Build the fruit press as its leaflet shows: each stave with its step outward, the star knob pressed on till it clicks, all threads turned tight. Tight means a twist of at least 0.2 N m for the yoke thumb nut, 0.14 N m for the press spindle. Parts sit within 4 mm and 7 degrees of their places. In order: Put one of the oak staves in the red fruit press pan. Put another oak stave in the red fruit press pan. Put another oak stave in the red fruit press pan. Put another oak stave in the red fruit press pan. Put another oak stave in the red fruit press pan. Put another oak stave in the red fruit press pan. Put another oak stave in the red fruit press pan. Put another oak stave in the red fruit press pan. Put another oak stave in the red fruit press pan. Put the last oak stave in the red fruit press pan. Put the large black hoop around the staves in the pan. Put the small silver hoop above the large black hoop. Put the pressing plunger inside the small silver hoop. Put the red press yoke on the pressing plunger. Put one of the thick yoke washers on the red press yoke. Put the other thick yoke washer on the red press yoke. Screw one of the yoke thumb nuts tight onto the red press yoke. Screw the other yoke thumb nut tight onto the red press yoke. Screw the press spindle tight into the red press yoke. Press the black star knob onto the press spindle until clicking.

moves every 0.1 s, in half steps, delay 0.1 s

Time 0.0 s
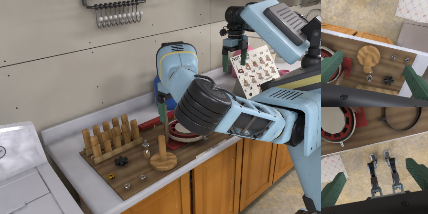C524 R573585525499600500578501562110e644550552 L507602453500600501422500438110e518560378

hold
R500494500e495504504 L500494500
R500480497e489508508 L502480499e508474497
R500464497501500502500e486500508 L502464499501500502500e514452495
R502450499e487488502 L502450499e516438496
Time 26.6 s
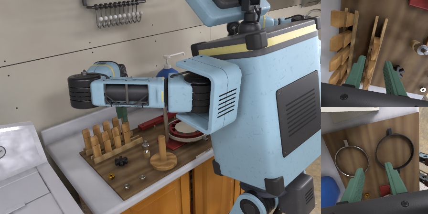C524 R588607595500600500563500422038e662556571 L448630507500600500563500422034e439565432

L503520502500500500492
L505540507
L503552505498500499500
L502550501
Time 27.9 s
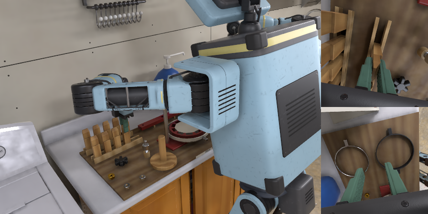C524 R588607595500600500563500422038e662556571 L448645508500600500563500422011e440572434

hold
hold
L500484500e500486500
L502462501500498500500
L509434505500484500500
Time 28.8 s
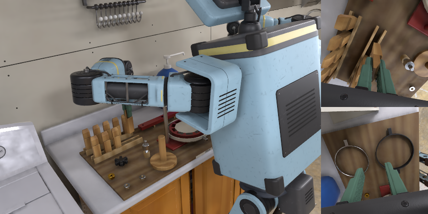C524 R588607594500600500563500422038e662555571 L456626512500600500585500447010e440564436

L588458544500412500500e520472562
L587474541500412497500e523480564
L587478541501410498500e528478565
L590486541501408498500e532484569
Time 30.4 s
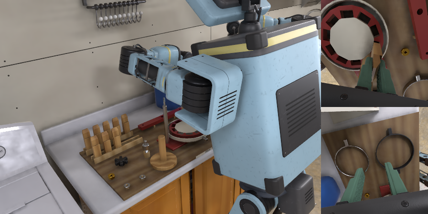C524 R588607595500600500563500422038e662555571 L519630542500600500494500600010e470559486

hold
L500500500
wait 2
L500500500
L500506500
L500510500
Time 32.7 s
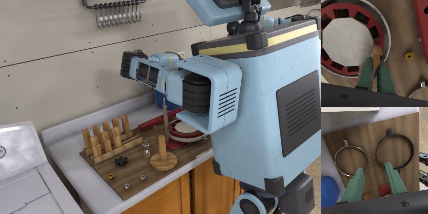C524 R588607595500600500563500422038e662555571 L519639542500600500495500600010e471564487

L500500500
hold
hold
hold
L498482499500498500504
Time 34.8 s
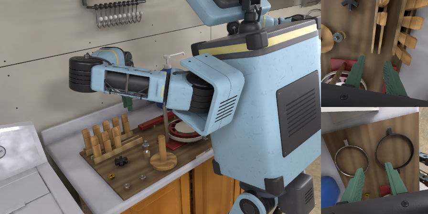C524 R588607595500600500563500422038e662555571 L450618506500600500444500583034e440555429

L435552466499488502500
L464548481499492502500
L489536494
L500518500
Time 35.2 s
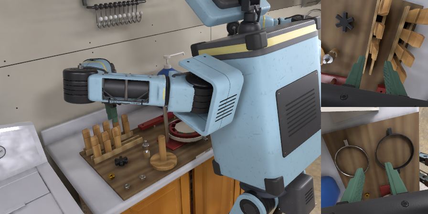C524 R588607595500600500563500422038e662555571 L438628500501600500437501578034e439559425

hold
hold
L502518501502500501492
L503540502502502501500
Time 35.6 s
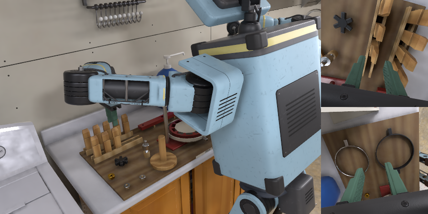C524 R588607595500600500563500422038e662555571 L438630500500600500437500578033e439560425

L503550502
L502550501
L500546500
L500538500
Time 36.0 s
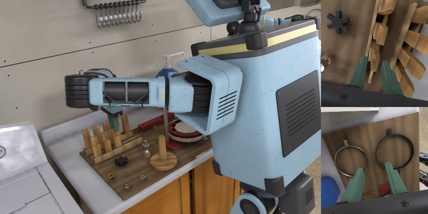C524 R588607595500600500563500422038e662555571 L439639500500600500438500578026e439564426

L502520501
hold
L500500500
L500500500500500500474
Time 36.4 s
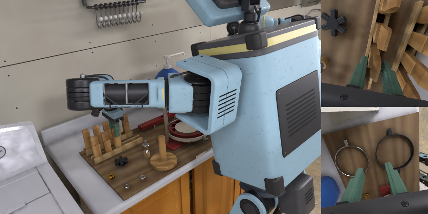C524 R588607595500600500563500422038e662555571 L439644500500600500438500578026e439566427

hold
hold
hold
hold
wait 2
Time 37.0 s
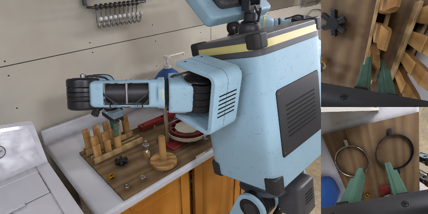C524 R588607595500600500563500422038e662555571 L439644500500600500438500578011e439566427

hold
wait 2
L500484500
L500464500500502500500e501480496
L506438502500516500500e502468494
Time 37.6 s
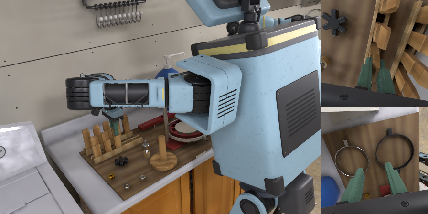C524 R588607595500600500563500422038e662556571 L439642500500600500438500578010e439565427

L515422507500534500500
L537416521500558500500
L561424533498580499500
L573438540499590502500
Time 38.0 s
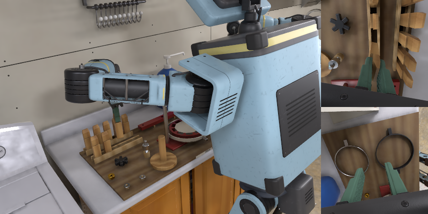C524 R588607594500600500563500422038e662555571 L444626503500600501467499594010e439559427

L578454544499592502500
L576466542500594500500e513478554
L577474541498594499500
L575478541500594500500
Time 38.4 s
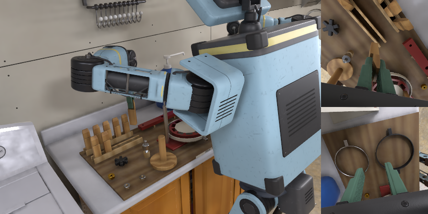C524 R588607595500600500563500422038e662555571 L461616512500600500535500594010e441554437

L573482540500592500500
L573484540500592500500
L575486541500594500500
L577490541500594500500e527494562
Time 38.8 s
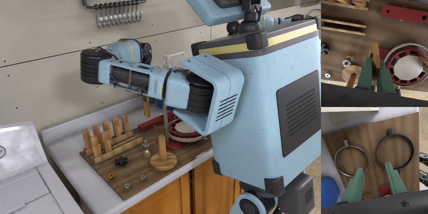C524 R588607595500600500563500422038e662555571 L479612522500600500591500541010e447552453

L577496541500594500500e532496563
L580504540500594500500e535504566
L583512543502594501500
L585534541502592501500
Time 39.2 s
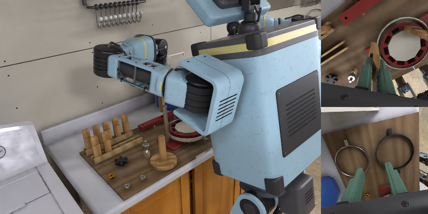C524 R588607595500600500563500422038e662556571 L496613531500600499596500472010e454553468

L580548540500590500500
L560564530500576500500
L536570518501556498500
L514556508501530498500
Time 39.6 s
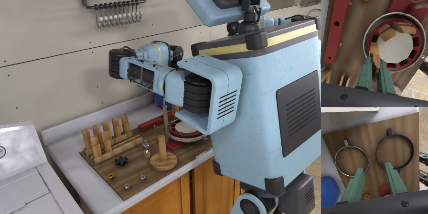C524 R588607595500600500563500422038e662556571 L509626538500600499566500425010e462561479

L503534502
L500516500
hold
hold
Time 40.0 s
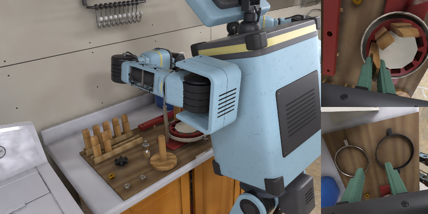C524 R588607595500600500563500422038e662556571 L509630539500600500563500422010e462564479

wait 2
L500504500
L499508502
L499512502500502500500
L502512501
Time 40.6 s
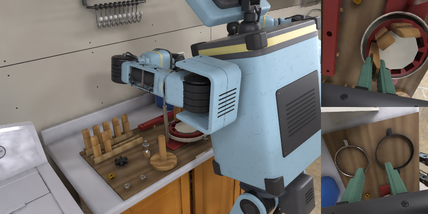C524 R588607595500600500563500422038e662556571 L509631539500600500563500422010e462565479

L502512501
L500510500
L500510500
L500512500
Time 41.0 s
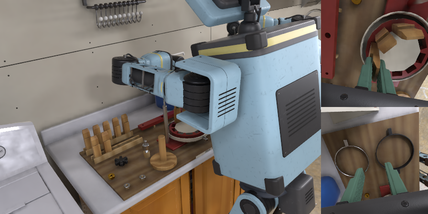C524 R588607595500600500563500422038e662556571 L509634539500600500562500422010e462566480

L500512500
L498510499
L498510499
L500512500
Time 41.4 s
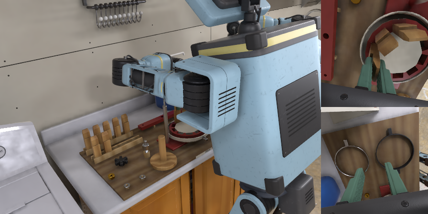C524 R588607595500600500563500422038e662556571 L509636539500600500562500422010e463567480

L500512500
L500508500
hold
hold
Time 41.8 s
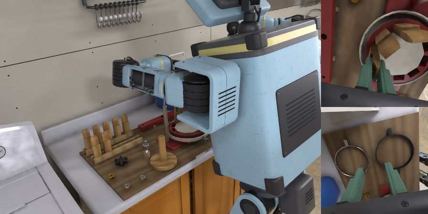C524 R588607595500600500563500422038e662556571 L509638539500600500562500422010e463569480

L500500500502500501520
hold
L500500500500500500500
hold
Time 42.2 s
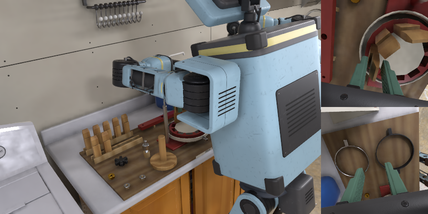C524 R588607595500600500563500422038e662556571 L509638539500600500562501422030e463568480

hold
hold
L498480499500490500500
L495456496500478500504
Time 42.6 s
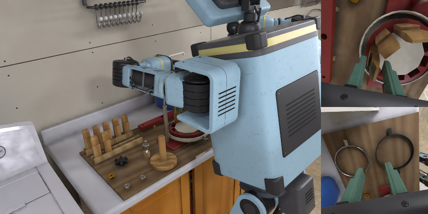C524 R588607595500600500563500422038e662556571 L509638539500600500563500422030e463568480

L478428483500456500500e481452475
L459414465498432499500e466442456
L440418450501416498500e454446436
L426438439498408499500e449460422
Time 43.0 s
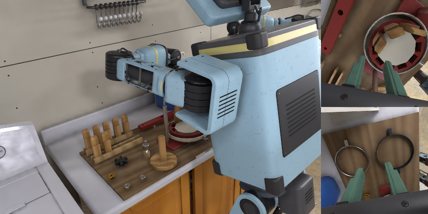C524 R588607595500600500563500422038e662555571 L503622534500600501588500453034e459559474

L416454439498404499500
L411468442498402499500
L411484445498402499500
L410486449500402500500
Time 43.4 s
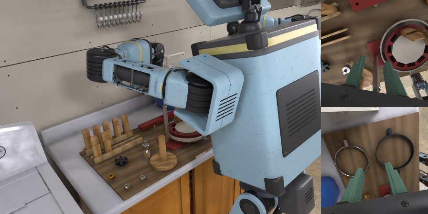C524 R588607595500600500563500422038e662555571 L483613519500600501595500531034e446553452

L410494452499402502500e475492425
L409498454498404499500e480494428
L406500454498404499500
L403502454500402500500
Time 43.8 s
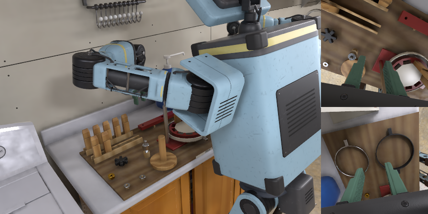C524 R588607595500600500563500422038e662556571 L463612509501600500550500587034e441552436

L402506453500402500500
L399514454500404500500
L398524452499406502500e495514448
L402536453499410502500e498512455
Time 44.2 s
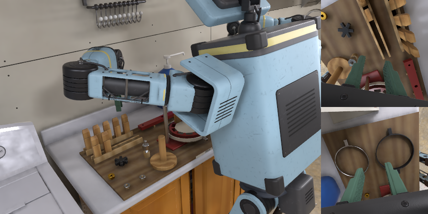C524 R588607594500600500563500422038e662556571 L445614500500600500488500599034e440555425

L419554461500422500500
L441570471500438500500
L468558485500464500500
L490536497500486500500
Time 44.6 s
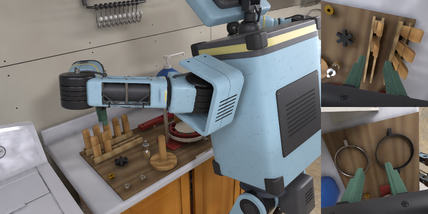C524 R588607594500600500563500422038e662556571 L429627492501600500438501579034e439560417

L500518500
hold
hold
hold
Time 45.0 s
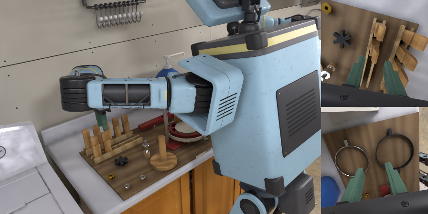C524 R588607595500600500563500422038e662555571 L429630492501600500437501578034e439561418

L500518503502502501492
L500538503
L502550501
L500550503
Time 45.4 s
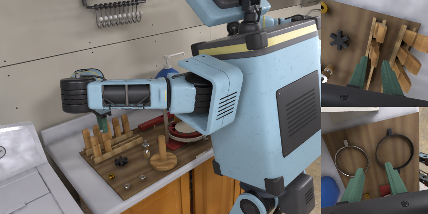C524 R588607595500600500563500422038e662555571 L429635492500600500438500578026e439563418

L502546501
L502536501
L500520500
hold
